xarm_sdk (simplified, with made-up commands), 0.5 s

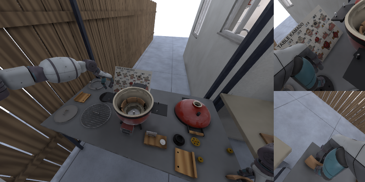R 400 -500 59, 33 2 -94, -94 -7 -33, 9, tips 21 43 152, 34 72 154, 10 73 154. L 749 472 201, -12 5 -99, -88 46 13, 21, tips 21 -37 153, 34 -79 155, 9 -79 154. Base. Head 16 41. Camera 185 24 733, 72 21 -66, 28 -96 0
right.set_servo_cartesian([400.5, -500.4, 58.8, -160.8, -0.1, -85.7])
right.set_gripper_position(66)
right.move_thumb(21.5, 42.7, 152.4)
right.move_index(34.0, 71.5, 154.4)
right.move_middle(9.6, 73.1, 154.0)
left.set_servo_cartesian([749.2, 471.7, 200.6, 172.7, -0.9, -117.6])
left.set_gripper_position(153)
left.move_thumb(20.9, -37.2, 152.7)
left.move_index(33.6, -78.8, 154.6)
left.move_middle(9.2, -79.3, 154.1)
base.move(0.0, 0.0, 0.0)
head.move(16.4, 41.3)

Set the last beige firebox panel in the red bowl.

right.set_servo_cartesian([400.7, -500.3, 58.1, -160.8, -0.1, -85.7])
right.set_gripper_position(0)
right.move_thumb(23.3, 57.5, 147.9)
right.move_index(32.1, 63.3, 151.6)
right.move_middle(8.8, 65.4, 150.8)
left.set_servo_cartesian([788.8, 543.1, 115.8, 177.9, -0.4, -131.6])
left.move_thumb(21.1, -37.0, 152.6)
left.move_index(33.6, -78.6, 154.7)
left.move_middle(9.1, -79.3, 154.0)
base.move(0.0, 0.1, 0.0)
